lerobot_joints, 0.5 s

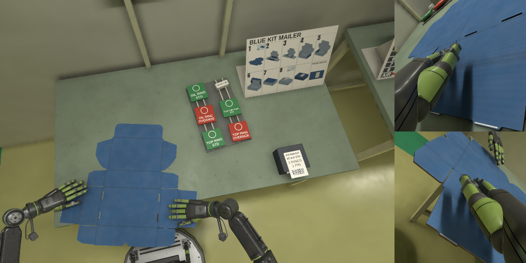R joints -23 56 9 123 100 -66 -65, 283 -236 787, 6 25 -97, 19 95 25, 20, tips 55 104 74, 27 143 97, 4 134 119, -18 145 97, -40 123 85. L joints 17 49 -14 91 97 -70 -65, 454 276 780, 10 -25 -96, -36 89 -27, 24, tips 55 -104 75, 26 -141 100, 5 -144 112, -18 -145 98, -40 -123 85. Torso joints 357. Base. Camera 252 -264 1945, 33 -7 -94, -21 -98 0
{"right_j1.pos": -23.3, "right_j2.pos": 55.7, "right_j3.pos": 8.9, "right_j4.pos": 123.2, "right_j5.pos": 99.7, "right_j6.pos": -66.0, "right_j7.pos": -65.3, "right_grip.pos": 21, "right_thumb_x.pos": 55.1, "right_thumb_y.pos": 103.8, "right_thumb_z.pos": 74.4, "right_index_x.pos": 27.1, "right_index_y.pos": 143.5, "right_index_z.pos": 96.9, "right_middle_x.pos": 4.0, "right_middle_y.pos": 134.1, "right_middle_z.pos": 118.8, "right_ring_x.pos": -17.7, "right_ring_y.pos": 145.1, "right_ring_z.pos": 97.2, "right_little_x.pos": -40.1, "right_little_y.pos": 122.6, "right_little_z.pos": 85.3, "left_j1.pos": 16.7, "left_j2.pos": 49.3, "left_j3.pos": -13.6, "left_j4.pos": 90.8, "left_j5.pos": 97.4, "left_j6.pos": -70.0, "left_j7.pos": -64.6, "left_grip.pos": 25, "left_thumb_x.pos": 55.2, "left_thumb_y.pos": -103.7, "left_thumb_z.pos": 74.6, "left_index_x.pos": 26.3, "left_index_y.pos": -141.3, "left_index_z.pos": 99.9, "left_middle_x.pos": 5.0, "left_middle_y.pos": -143.5, "left_middle_z.pos": 111.7, "left_ring_x.pos": -17.8, "left_ring_y.pos": -145.0, "left_ring_z.pos": 97.6, "left_little_x.pos": -40.1, "left_little_y.pos": -122.6, "left_little_z.pos": 85.3, "t1.pos": 356.5, "forward.pos": 0.0, "left.pos": 0.0, "turn_left.pos": 0.0}

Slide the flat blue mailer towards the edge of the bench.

{"right_j1.pos": -31.8, "right_j2.pos": 51.2, "right_j3.pos": 8.0, "right_j4.pos": 130.1, "right_j5.pos": 93.4, "right_j6.pos": -61.4, "right_j7.pos": -66.4, "right_grip.pos": 29, "right_thumb_x.pos": 54.6, "right_thumb_y.pos": 104.1, "right_thumb_z.pos": 74.3, "right_index_x.pos": 27.0, "right_index_y.pos": 143.4, "right_index_z.pos": 97.0, "right_middle_x.pos": 4.9, "right_middle_y.pos": 149.4, "right_middle_z.pos": 105.6, "right_ring_x.pos": -17.5, "right_ring_y.pos": 144.3, "right_ring_z.pos": 98.0, "right_little_x.pos": -40.1, "right_little_y.pos": 122.6, "right_little_z.pos": 84.6, "left_j1.pos": 39.8, "left_j2.pos": 36.8, "left_j3.pos": -18.7, "left_j4.pos": 50.7, "left_j5.pos": 99.1, "left_j6.pos": -82.0, "left_j7.pos": -88.1, "left_grip.pos": 29, "left_thumb_x.pos": 56.1, "left_thumb_y.pos": -103.5, "left_thumb_z.pos": 74.6, "left_index_x.pos": 26.9, "left_index_y.pos": -143.5, "left_index_z.pos": 96.8, "left_middle_x.pos": 3.9, "left_middle_y.pos": -152.5, "left_middle_z.pos": 102.7, "left_ring_x.pos": -17.6, "left_ring_y.pos": -144.5, "left_ring_z.pos": 97.9, "left_little_x.pos": -40.1, "left_little_y.pos": -122.6, "left_little_z.pos": 84.6, "t1.pos": 356.6, "forward.pos": 0.0, "left.pos": -0.1, "turn_left.pos": 0.0}
